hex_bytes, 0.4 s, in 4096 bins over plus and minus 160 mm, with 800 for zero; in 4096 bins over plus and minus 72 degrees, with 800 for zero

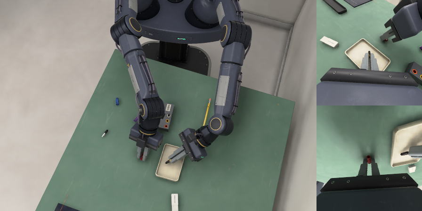R -45 1383 535, -16 90 -41, 89 -5 -46, 11. L 68 1371 520, -71 64 -29, -39 0 92, 4. Camera 2250, 1 88 47, 100 -1 0

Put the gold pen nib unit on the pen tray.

800800800800800800C377F37FE803800800800C44
